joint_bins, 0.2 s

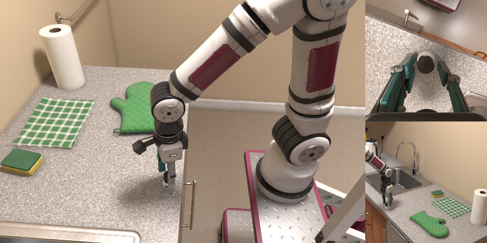R joints -14 7 -2 130 0 43 171, 645 75 57, 0 0 -100, -35 94 0, 42. Torso joints 360. Camera 589 527 664, 4 -74 -67, -100 -6 2

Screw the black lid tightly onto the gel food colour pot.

128 128 128 128 128 128 128 110 128
